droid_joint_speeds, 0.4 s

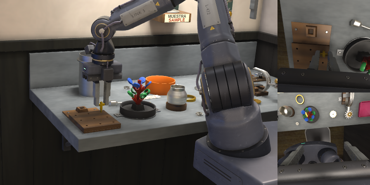R joints -35 0 3 95 -16 98 37, 306 -134 327, 0 0 -100, 0 -100 0, 110. L joints -31 55 -83 99 45 61 -58, 438 368 51, 0 0 -100, 0 -100 0, 21. Torso joints 502. Base. Camera -792 911 499, 84 -46 -29, -46 -88 6

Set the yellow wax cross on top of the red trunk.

[0.00, -0.01, 0.00, 0.01, 0.00, 0.00, 0.00, 0.00, -0.20, -0.06, -0.19, -0.02, -0.10, 0.18, 0.09, 1.00, 0.002, 0.000, 0.000, 0.000]
